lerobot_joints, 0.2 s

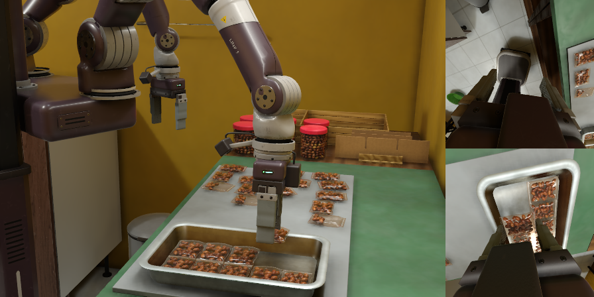R joints 87 34 43 66 -9 36 -22, 64 -643 874, -8 -4 -100, -85 -52 9, 65. L joints -37 40 -1 119 0 22 37, 349 -32 919, 0 0 -100, 0 -100 0, 94. Torso joints 734. Base. Camera -606 -1205 1248, 68 68 -26, 71 -70 1
{"right_j1.pos": 87.0, "right_j2.pos": 33.9, "right_j3.pos": 42.7, "right_j4.pos": 66.0, "right_j5.pos": -8.6, "right_j6.pos": 35.6, "right_j7.pos": -21.7, "right_grip.pos": 69, "left_j1.pos": -37.1, "left_j2.pos": 40.0, "left_j3.pos": -1.1, "left_j4.pos": 119.2, "left_j5.pos": 0.1, "left_j6.pos": 22.0, "left_j7.pos": 37.0, "left_grip.pos": 100, "t1.pos": 734.0, "forward.pos": 0.0, "left.pos": 0.0, "turn_left.pos": 0.0}

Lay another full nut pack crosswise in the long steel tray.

{"right_j1.pos": 87.1, "right_j2.pos": 34.1, "right_j3.pos": 42.6, "right_j4.pos": 65.8, "right_j5.pos": -8.6, "right_j6.pos": 35.5, "right_j7.pos": -21.5, "right_grip.pos": 58, "left_j1.pos": -37.1, "left_j2.pos": 40.0, "left_j3.pos": -1.1, "left_j4.pos": 119.2, "left_j5.pos": 0.1, "left_j6.pos": 22.0, "left_j7.pos": 37.0, "left_grip.pos": 100, "t1.pos": 734.0, "forward.pos": 0.0, "left.pos": 0.0, "turn_left.pos": 0.0}
